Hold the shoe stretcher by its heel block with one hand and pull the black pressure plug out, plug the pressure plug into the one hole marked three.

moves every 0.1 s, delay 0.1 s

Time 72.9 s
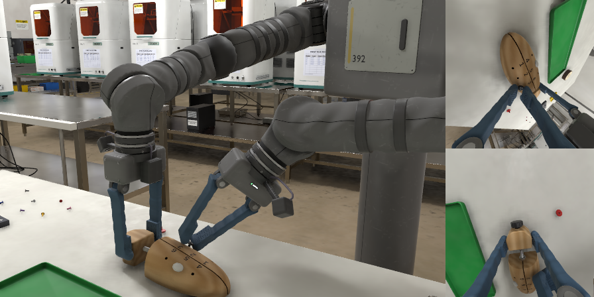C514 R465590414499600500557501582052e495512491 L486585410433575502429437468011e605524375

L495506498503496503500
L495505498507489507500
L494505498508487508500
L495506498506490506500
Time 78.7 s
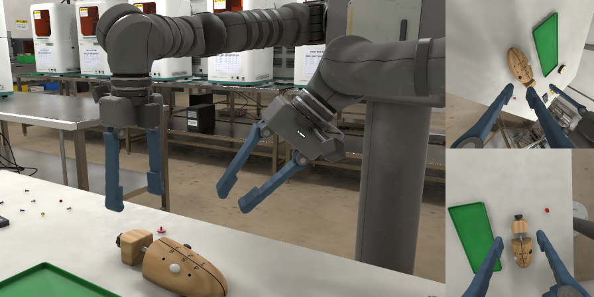C514 R465568414499600499555501583078e490500494 L504565406436577504425439476030e620507366

L500500500
hold
hold
hold
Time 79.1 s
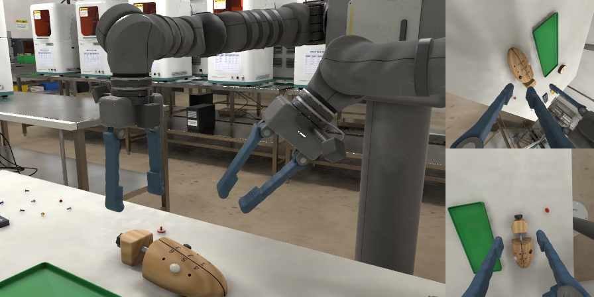C514 R465568414499600499555501583078e490500494 L504565406436577504425439476030e620507366

hold
hold
hold
hold
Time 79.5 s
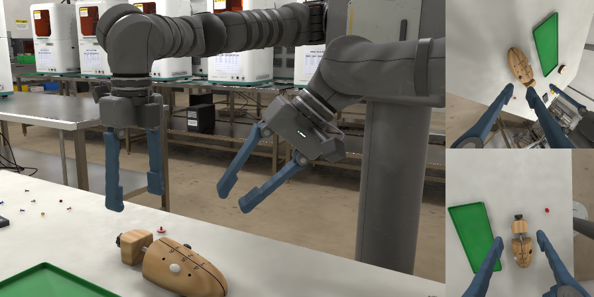C514 R465568414499600499555501583078e490500494 L504565406436577504425439476030e620507366

done
